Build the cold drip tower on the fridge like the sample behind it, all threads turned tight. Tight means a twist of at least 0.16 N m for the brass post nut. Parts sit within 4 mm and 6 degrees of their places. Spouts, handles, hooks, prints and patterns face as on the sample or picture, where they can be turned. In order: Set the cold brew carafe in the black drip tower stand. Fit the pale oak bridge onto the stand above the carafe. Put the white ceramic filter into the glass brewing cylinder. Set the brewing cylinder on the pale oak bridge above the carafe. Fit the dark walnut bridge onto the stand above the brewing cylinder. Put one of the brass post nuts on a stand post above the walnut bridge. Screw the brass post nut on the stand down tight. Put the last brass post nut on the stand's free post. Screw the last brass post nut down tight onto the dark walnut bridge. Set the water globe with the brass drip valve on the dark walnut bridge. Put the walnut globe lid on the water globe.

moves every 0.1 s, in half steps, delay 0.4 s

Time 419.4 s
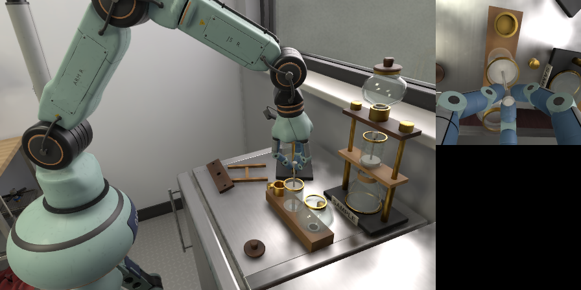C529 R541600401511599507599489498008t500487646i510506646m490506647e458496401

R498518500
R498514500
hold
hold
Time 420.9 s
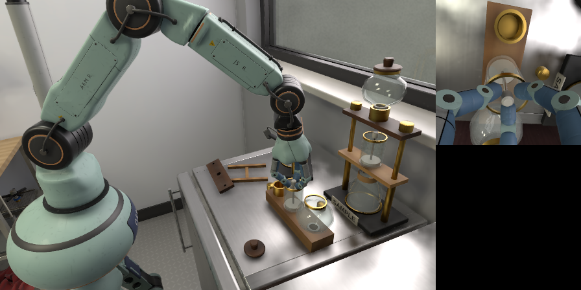C529 R541613401511599507599489498016t500483646i514508646m487507646e464501401

R500480500500492500500t500476500i517510501m480512500
R500486500498484500500t500479500i519511500m482511500
R502494500496476503500t500487500m487507500
R502498502497472505500t500497500m495503500
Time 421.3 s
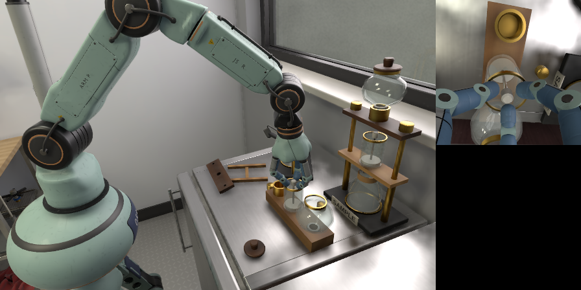C529 R541611401511599507599489498024t500479646i516509646m483510646e463500401

R502502502497468505500
R500502500496466503500t500501500
R500502500494468503500
R500502500494468503500
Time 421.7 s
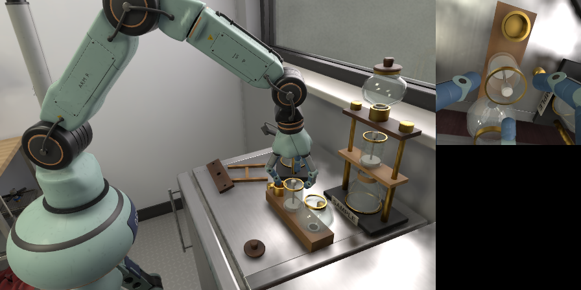C529 R541609401509599506599491512066t500458647i534520647m465520647e462500401

R502502502496468503500
R502500502497468505500
R500500500495468505500
R500502500494470503500
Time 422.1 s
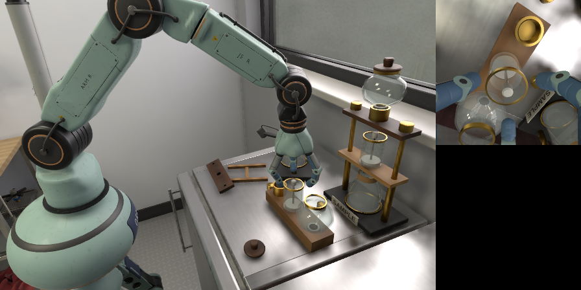C529 R541609401505600504593494537067t500458647i536521646m464521647e464501402

R500502502496474503500
R500502500498480502500
R500500500498486502500
R500500500498492500500
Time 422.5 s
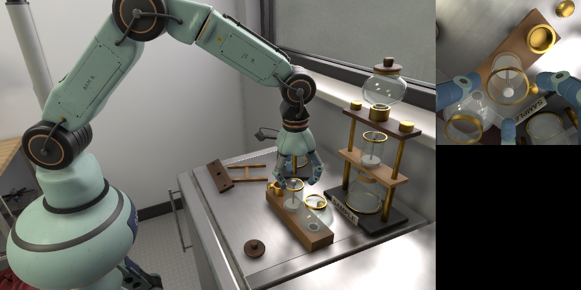C529 R541609401502600502581498558067t500458647i536521646m464521647e465503402

hold
hold
R498508500
R498518500502500500500
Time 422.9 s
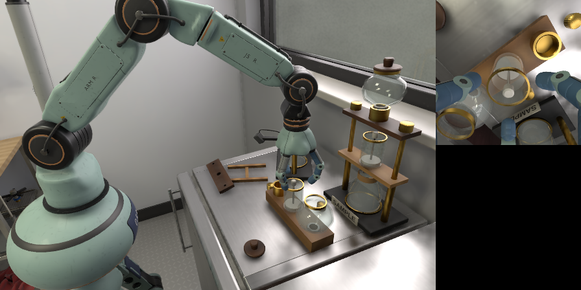C529 R541610401500600500572500569067t500458647i536521646m464521647e466504403

R498524500
R498526500t500505500i496498500m504498500
R498524500
R500518500t500505500i496498500m504497500
